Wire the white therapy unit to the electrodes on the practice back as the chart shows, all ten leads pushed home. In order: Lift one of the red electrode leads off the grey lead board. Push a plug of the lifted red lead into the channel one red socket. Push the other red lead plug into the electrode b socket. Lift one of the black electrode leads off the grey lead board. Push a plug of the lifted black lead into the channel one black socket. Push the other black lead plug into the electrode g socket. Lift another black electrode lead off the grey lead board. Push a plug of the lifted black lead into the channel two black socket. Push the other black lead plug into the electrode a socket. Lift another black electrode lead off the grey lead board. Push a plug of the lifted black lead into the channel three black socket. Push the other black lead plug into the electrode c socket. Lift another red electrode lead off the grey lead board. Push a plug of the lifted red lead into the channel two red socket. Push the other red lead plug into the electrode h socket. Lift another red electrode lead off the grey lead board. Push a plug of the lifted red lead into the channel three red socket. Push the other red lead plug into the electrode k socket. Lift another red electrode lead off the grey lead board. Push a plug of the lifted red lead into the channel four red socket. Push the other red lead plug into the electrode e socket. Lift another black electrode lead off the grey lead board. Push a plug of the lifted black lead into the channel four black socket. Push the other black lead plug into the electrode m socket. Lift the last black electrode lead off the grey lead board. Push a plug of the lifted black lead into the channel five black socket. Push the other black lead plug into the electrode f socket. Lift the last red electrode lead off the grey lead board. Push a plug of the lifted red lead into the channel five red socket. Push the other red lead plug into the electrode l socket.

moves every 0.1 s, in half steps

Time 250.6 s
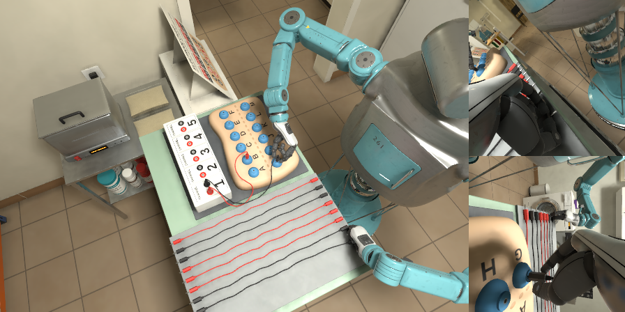C564 R533738365462579451575495434012t514528624i515566625m506544565e548679468 L596762292500600500526500403002t518466605i519442606m507456566e667723254

Rm500499508
Ri500502500 Lm500500502
Rt501500500m500500505 Lt500498500i500503499
Lm500500502
R500498500m500500502
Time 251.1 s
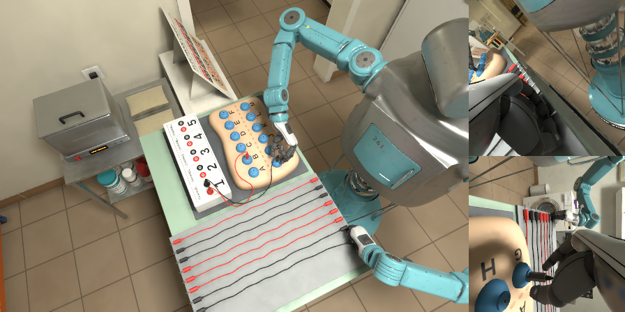C564 R533737365462579451575495434017t515524624i515570625m506543572e548679468 L596762292500600500526500403002t518466605i519442606m507456568e667723254

R500494500m500500502 Lt500499500
R501488502
R501484504
R501478504 L500500500
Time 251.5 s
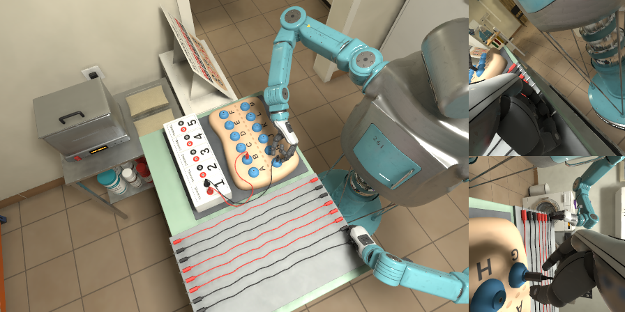C564 R533735365462579451575495434017t515525624i515570625m507543574e548679469 L596762292500600500526501403002t518466605i518442606m507456568e667723254

R499472504 L500494500
R500464506 L500484500
R500456506 L497472499t500498499i501505498
R499448509 L495458498498502507500
